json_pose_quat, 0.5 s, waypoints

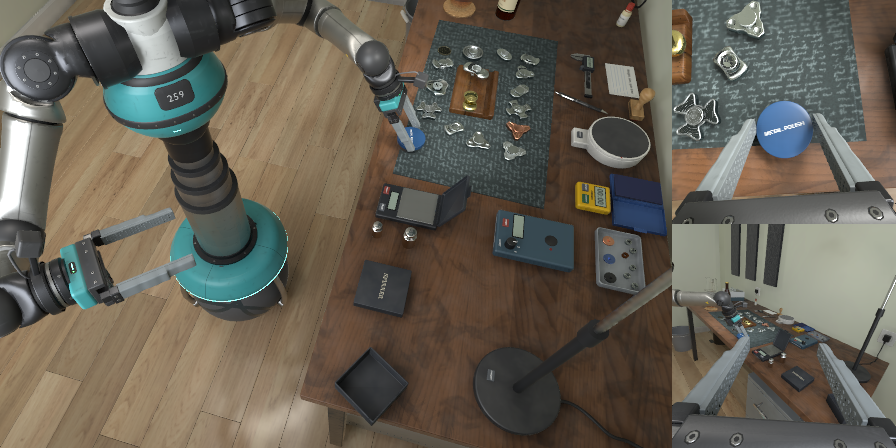R 399 -102 308, 1 100 -7, 100 0 6, 80. L 208 478 34, 34 35 -87, 71 -70 -1, 67. Camera 796 -74 866, -46 27 -84, 50 87 0
{"right": {"position": [0.399, -0.102, 0.308], "rotation": [0.464, -0.502, -0.531, -0.500], "gripper": 0.080}, "left": {"position": [0.208, 0.478, 0.034], "rotation": [0.101, -0.893, -0.372, -0.232], "gripper": 0.067}}

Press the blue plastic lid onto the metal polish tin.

{"right": {"position": [0.399, -0.101, 0.308]}, "left": {"rotation": [0.094, -0.895, -0.374, -0.223], "gripper": 0.080}}
